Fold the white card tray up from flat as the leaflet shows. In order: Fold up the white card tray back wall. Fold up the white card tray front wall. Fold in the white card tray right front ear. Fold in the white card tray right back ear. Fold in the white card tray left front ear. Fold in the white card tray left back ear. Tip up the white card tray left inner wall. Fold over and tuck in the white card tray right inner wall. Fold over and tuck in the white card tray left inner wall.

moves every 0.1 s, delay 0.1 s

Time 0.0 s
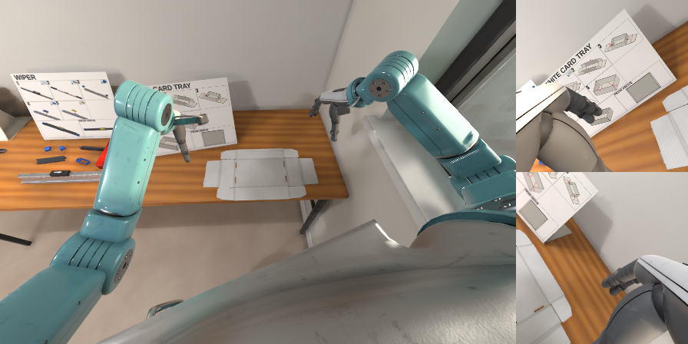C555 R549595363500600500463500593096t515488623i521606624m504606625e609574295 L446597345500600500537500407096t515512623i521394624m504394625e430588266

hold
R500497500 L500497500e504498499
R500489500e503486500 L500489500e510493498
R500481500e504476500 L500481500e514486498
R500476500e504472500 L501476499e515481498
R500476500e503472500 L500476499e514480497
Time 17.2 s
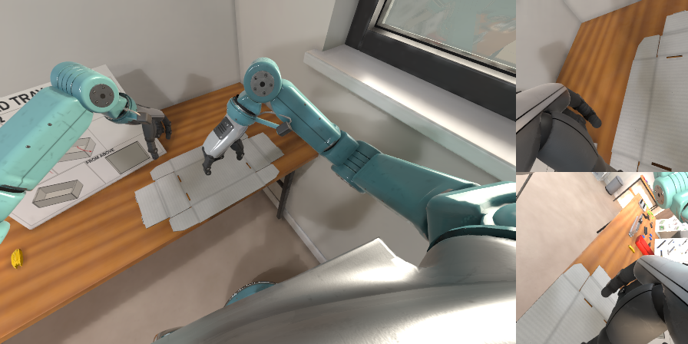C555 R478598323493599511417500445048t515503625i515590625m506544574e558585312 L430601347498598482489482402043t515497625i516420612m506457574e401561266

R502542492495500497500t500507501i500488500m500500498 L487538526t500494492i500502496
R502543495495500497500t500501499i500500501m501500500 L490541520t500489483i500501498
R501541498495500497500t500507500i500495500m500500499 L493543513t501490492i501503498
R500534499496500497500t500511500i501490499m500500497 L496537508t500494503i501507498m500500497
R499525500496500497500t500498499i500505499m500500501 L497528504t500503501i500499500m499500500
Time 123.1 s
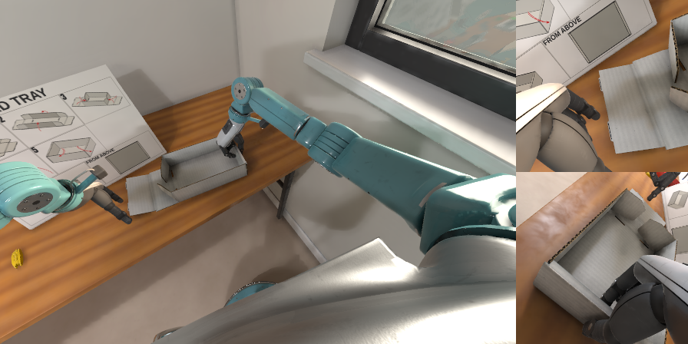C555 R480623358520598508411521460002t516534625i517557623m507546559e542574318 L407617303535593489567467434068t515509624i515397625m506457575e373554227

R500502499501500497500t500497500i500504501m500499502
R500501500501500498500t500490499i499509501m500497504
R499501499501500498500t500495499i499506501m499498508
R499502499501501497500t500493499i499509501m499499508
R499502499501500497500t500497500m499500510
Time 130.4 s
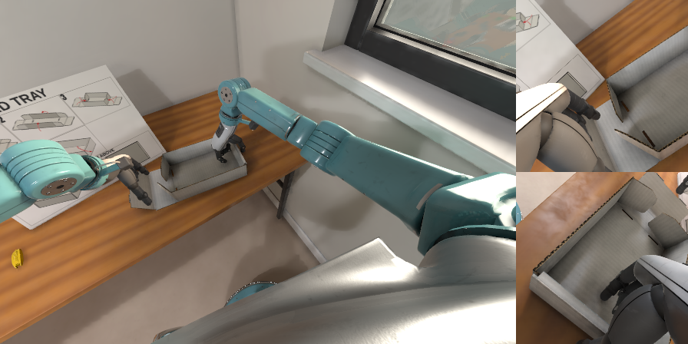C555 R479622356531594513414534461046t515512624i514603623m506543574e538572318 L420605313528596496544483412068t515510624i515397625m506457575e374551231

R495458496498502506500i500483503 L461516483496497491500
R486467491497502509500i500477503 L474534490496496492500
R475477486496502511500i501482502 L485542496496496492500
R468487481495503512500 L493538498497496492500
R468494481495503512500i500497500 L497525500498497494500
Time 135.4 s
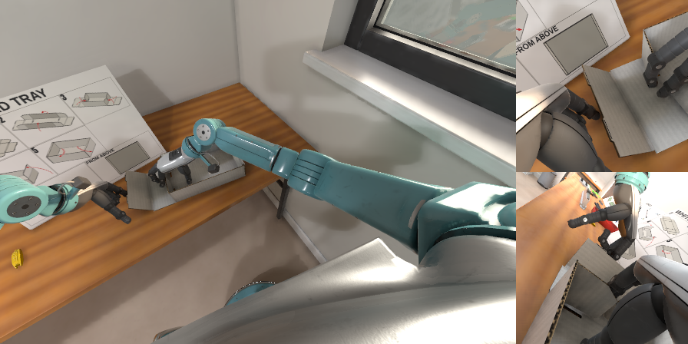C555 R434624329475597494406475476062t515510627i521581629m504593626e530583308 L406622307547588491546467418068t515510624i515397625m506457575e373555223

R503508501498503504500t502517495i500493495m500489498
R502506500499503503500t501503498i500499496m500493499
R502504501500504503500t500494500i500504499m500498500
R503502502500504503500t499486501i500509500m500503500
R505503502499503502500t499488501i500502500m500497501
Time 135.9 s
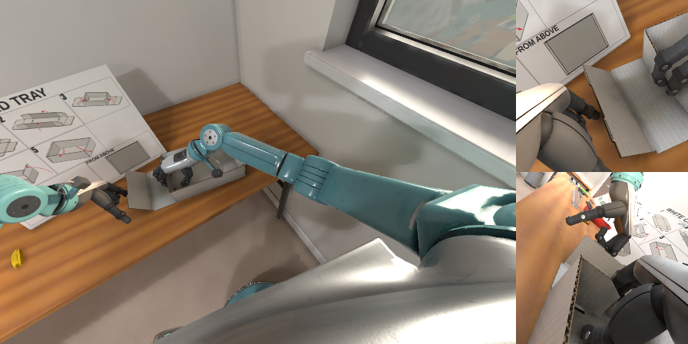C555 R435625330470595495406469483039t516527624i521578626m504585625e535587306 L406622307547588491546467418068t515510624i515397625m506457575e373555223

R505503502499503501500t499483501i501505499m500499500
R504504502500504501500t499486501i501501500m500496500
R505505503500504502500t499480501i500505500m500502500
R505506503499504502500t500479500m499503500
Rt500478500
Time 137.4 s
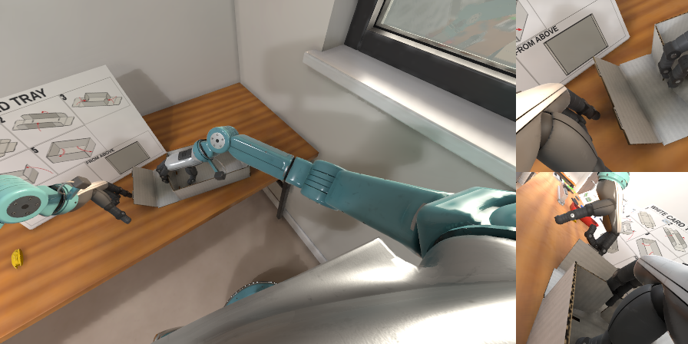C555 R437625331466594496406466490044t516520624i521576625m504582625e538589306 L406622307547588491546467418068t515510624i515397625m506457575e373555223

R502506501500502502500t500501500i500501500m500498500
R503504501500503503500t499494501
R503504501500503502500t499492502m500499501
R504504502500503502500t499487502i500504501m500501501
R504505502500503502500t499489502i500501500m499498500
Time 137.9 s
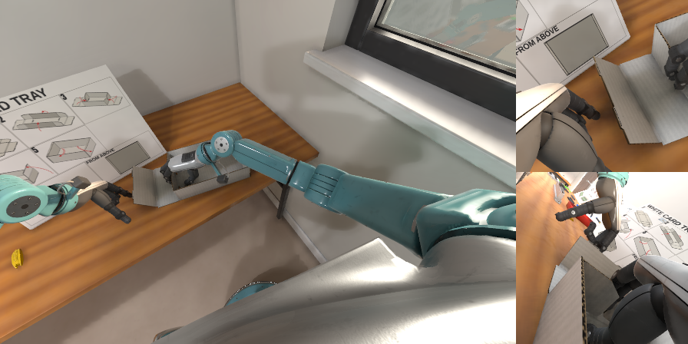C555 R438626331463593497407463493031t516529622i521575625m505577625e541591304 L406622307547588491546467418068t515510624i515397625m506457575e373555223

R505506502500503502500t499485502i500502500m499500500
R505506501499503502500i500499500m499498500
R505506502499504502500t499482502
R505507502500504502500t499480502
R505508501500503501500t500479503
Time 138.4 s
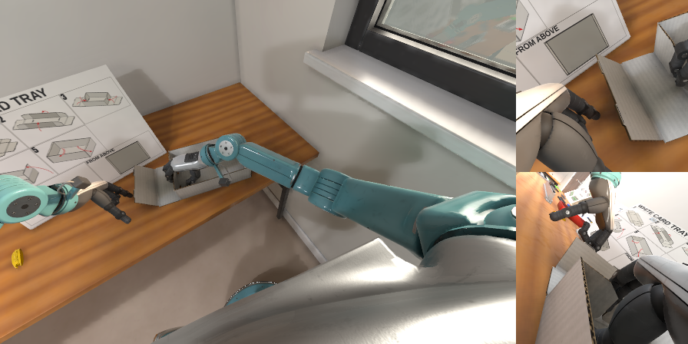C555 R439625332458591499409458498032t515528622i521575625m504575625e544594302 L406622307547588491546467418068t515510624i515397625m506457575e373555223

R504508501500502500500t500477503
Rt500476502
Rt500474502
Rt500473501m500502501
Rt500471501
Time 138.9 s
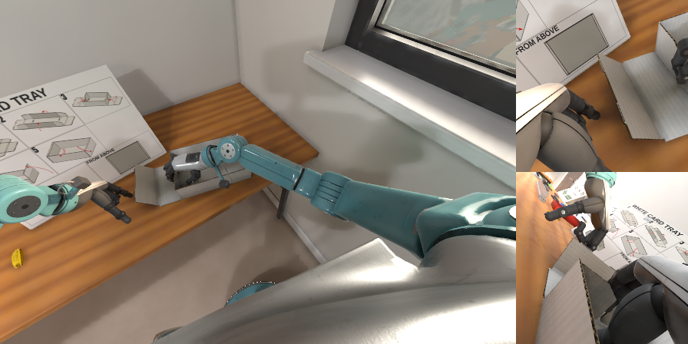C555 R439625332457590500410457500034t515526623i521575625m504574625e544594302 L406622308547588491546467418068t515510624i515397625m506457575e373555223

Rt500471500
Rt500470500m499502500
Rt500469500
hold
Rt500469499
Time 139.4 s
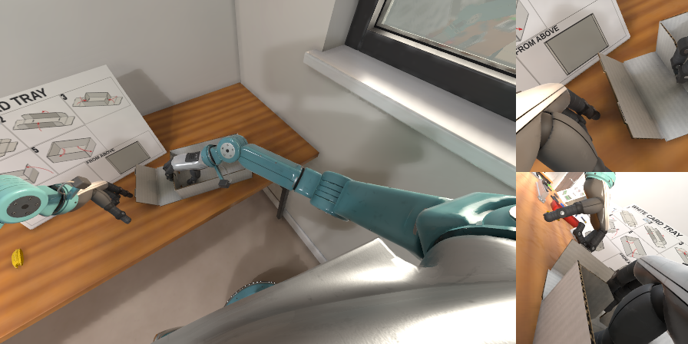C555 R438624332457590500410457500038t515522624i521575625m504575626e544594302 L406622308547588491546467418068t515510624i515397625m506457575e373555223

Rt500469498
Rt500479500i500499500m500501500
Rt500498500i500496499m500498499 L500501502500501500500
Rt501510498i500490498m500495498 L505502508500505500500
Rt502519495i500485497m500492498 L511504516500509500500
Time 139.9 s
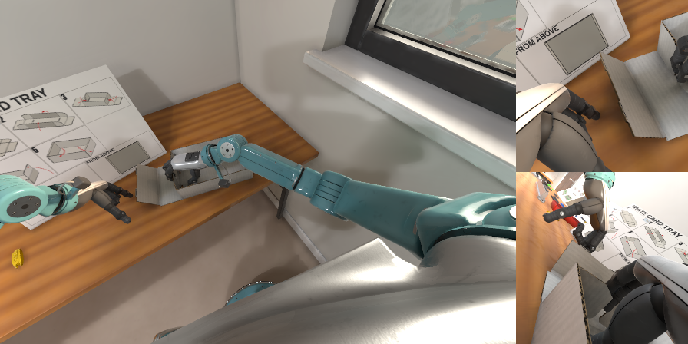C555 R439625332457590500410457500034t515524623i521573625m504574625e545594302 L406622308547588491545467417068t515510624i515397625m506457575e373556225

Rt501512497i500491498m500494499 L517504517501509499500
Rt500501500i500500501m500499500 L520503513502508499500
Rt499491503i500506502m500503501 L519502508502506500500
Rt499488503i500507501m500504501 L516502506501505502500
Rt499487504i500506501m500504501 L512502505501503502500
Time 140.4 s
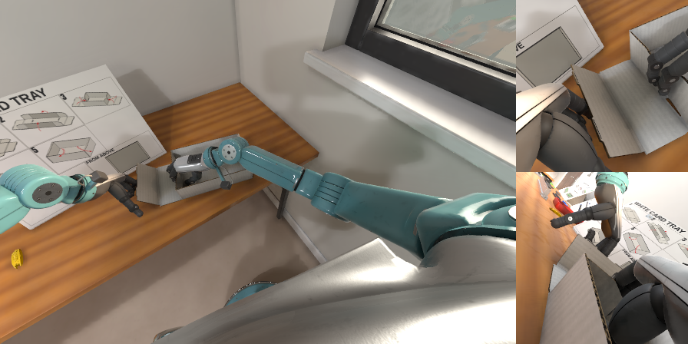C555 R439627332458591500409458500017t516536620i521566624m504570624e545595301 L415624314546588486533469411068t515510624i515397625m506457575e376559232

Rt499487504i500505501 L510500504
Rt499487503 L506496502501502500500
Rt499487503i500503500m500502500 L503492501501503501500
Rt499486503 L502488501501503502500e498492503
L504487502501504503500
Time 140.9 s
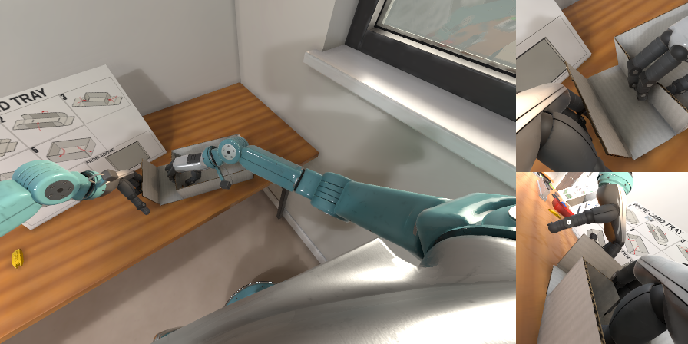C555 R439626332457590500410457500024t516533622i521573625m504573625e545594301 L419622315544589486530471409068t515510624i515397625m506457575e377559234

Ri500501500 L507487502502503505500
L509489502504502506500
Rt500487502 L510491502505500506500
L509493502505499504500i501501500
L506495502
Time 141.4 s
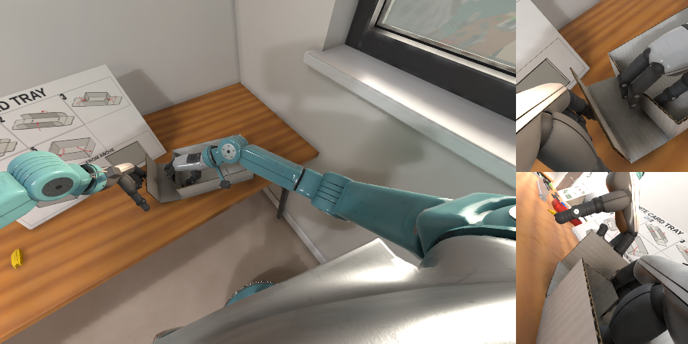C555 R439626332457590500410457500028t515531622i521574625m505574625e545594301 L422616316534593490530479407068t515510624i514397625m506457575e376556235

hold
hold
hold
R502507500500500500500t500492502i500497500m500498500 L500500501500502500500i502500500
R502508500t500497502i500493500m500495500 L499500502501504501500
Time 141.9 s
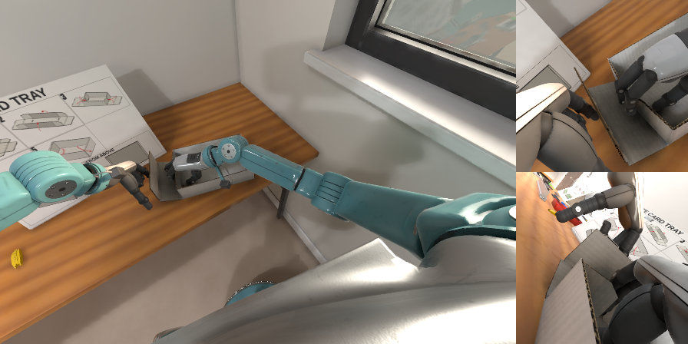C555 R439626332457590500410457500028t515531622i521574625m505574625e545594301 L423615317534594491530481406067t515509624i514398624m506457575e376556235

R503509500500500501500t500502501i500490499m500493500 L500499503
R502509500t501508498i500486497m500489498 L502498502501501500500i502499500
R501509500499500502500t501510497i500487496m500490498 L504498502502500500500
R500508500t501506499i500491498 L505498502i503500500
R501504499500500502500t500501501m500496500 L506497502502500501500i503502501
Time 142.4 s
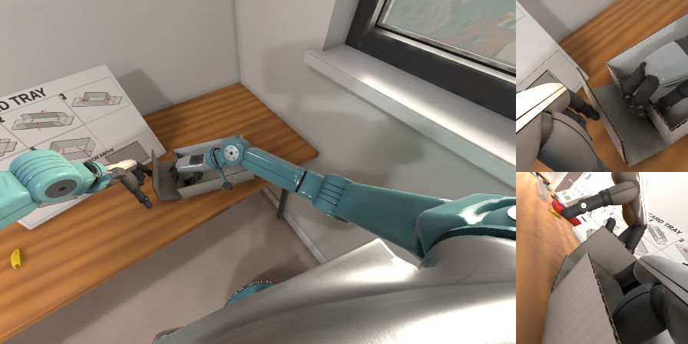C555 R440628332455589500411455501001t517543619i521557622m505561623e546595300 L424614317533594493528483405067t515509624i515398624m506457575e377556235

R501503499t500500501 L507496502503500501500i503504501
R501504499500500501500 L509496502i502505502
R501504499500500502500t500503500i499494499m500496499 L511496503501500500500i502506502
Rt500505499i499493498 L512495504i502507502
R502504500500500502500i500492498m500495499 L512495504i502507501
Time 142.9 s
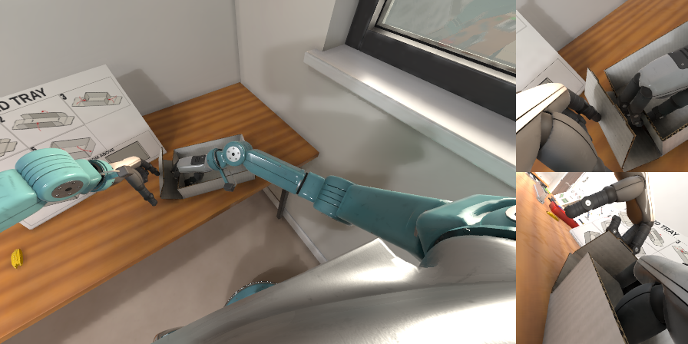C555 R440627332453588500412453501000t516543620i520557623m505559624e546596300 L428611319531595496529487405065t515509624i515402626m506457575e377556238

Rt500504499i500493498m500496499 L512496503i502506501
R501505500t500503500i500494499m500497499 L513496503i502505501
Rt500501500i500496499m500498499 L512497504i502505501
Rt500499501i500497499m500499500 L511498504
Rt499498502 L509500503i501503501
